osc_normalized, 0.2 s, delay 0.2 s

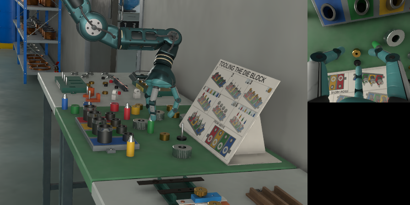R 489 -69 889, 2 2 -100, 62 78 2, 65, tips 0 -48 153, 32 19 153, -32 19 153. Base. Camera -26 -1562 1296, 31 92 -23, 95 -30 6

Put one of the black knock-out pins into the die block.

[-0.106, 0.067, 0.046, 0.003, -0.001, 0.217, 0.61, 0.000, 0.053, -0.006, -0.018, -0.009, -0.003, 0.018, -0.009, -0.003, 0.000, 0.000, 0.000]
